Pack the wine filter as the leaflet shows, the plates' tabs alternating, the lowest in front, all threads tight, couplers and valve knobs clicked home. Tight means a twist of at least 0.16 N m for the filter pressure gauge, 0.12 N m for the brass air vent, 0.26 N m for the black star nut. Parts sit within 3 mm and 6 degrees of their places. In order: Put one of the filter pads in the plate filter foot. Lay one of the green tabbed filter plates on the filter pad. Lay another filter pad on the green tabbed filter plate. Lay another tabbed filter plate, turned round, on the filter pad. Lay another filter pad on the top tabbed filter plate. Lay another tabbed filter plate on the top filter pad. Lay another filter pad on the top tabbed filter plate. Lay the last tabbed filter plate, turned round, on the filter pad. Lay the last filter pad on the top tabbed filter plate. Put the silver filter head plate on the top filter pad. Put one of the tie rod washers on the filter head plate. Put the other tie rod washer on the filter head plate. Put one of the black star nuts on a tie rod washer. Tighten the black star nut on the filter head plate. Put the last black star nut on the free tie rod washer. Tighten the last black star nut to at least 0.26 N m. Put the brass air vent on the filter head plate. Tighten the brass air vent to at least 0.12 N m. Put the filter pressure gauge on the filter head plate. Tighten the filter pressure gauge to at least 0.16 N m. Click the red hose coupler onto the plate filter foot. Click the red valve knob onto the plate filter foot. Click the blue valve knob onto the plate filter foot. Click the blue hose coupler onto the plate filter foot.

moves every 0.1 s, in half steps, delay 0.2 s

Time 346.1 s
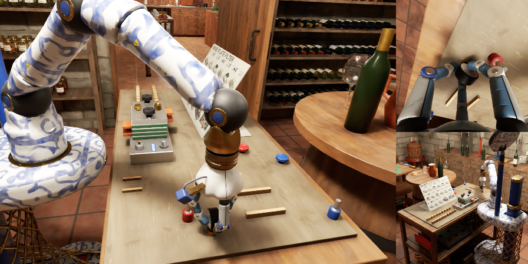C527 R511607352500600500479500598021t500483647i518510647m485509647e446510385

R500480500t500512494m517491490
R496470511t500511495
R488472531
R480472557501502502500
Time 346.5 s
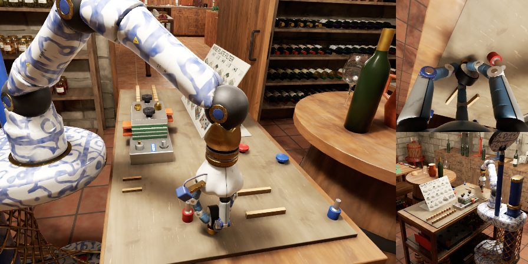C527 R511605352500600500479500598018t500484646i517509646m486508646e445509386

R471466579
R464460596
R460458607
R459456612501502502500
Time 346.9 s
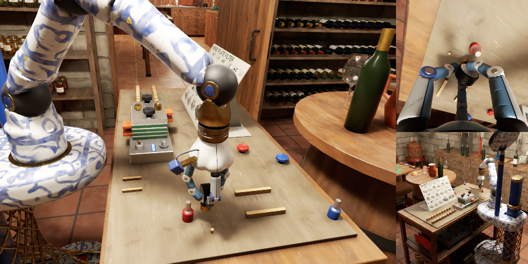C527 R506598365500600500479500598018t500484646i517509646m486508646e440502392

R457456614
R456456615
R454456613
R456456612
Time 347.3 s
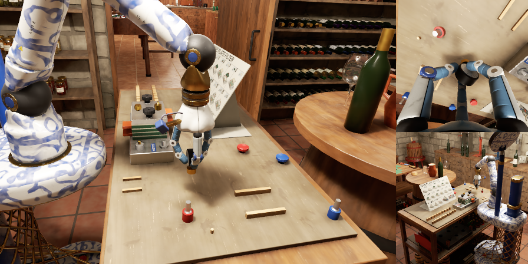C527 R497590388501600500480500598018t500484646i517509646m486508646e428491403

R456458612501502502500
R454458613i482492491m517492491
R453458614
R453458614
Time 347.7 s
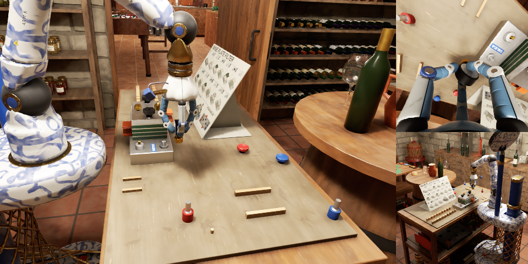C527 R488581411501600500481500598018t500484646i517509646m486508646e415485412

R453458614501500502500
R453458612
R451460608
R455466598
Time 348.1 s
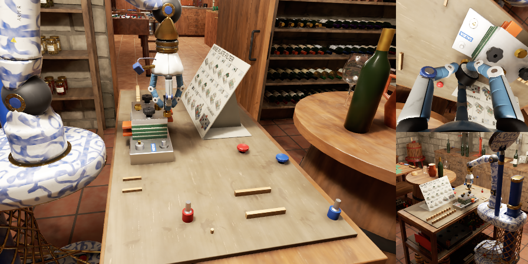C527 R478572435501600500481501598018t500484646i516509646m486508647e404482417

R462470583m518493490
R474482562
R485498536501502502500
R492508516
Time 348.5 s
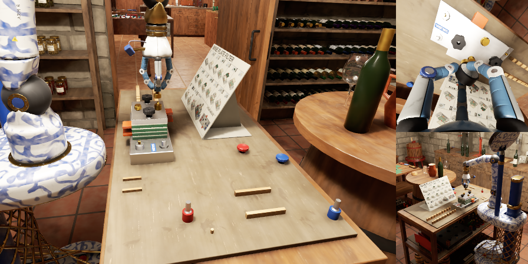C527 R469566454501600500481500598018t500485646i517509646m486508646e399481419

R498506507501500502500
hold
hold
hold
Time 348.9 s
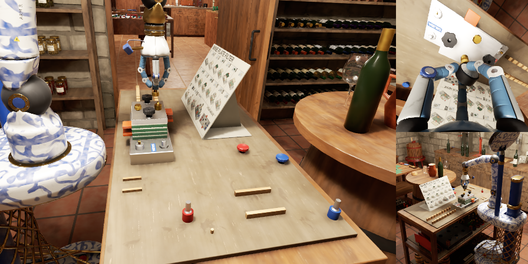C527 R467567457500600500482500598018t500485645i517509646m486509646e399481420

R507514500507502502500
R513528500511506504500
R510528500510506503500
R506520501
